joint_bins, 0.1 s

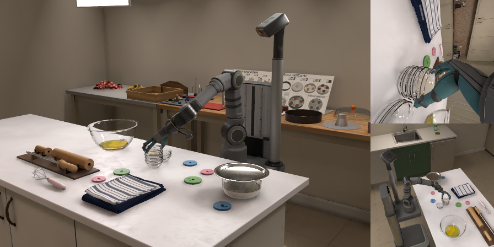R joints 36 -2 32 119 -59 38 33, 466 -139 84, -10 -60 -80, 99 -17 1, 72, tips 15 -5 104, 18 79 105, 3 81 105. Torso joints 468. Base. Camera 1689 1072 614, -74 -63 -24, -64 77 -2

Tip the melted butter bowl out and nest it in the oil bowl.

128 128 128 128 128 128 128 182 128 128 128 128 128 128 128 128 128 128 128 128 128
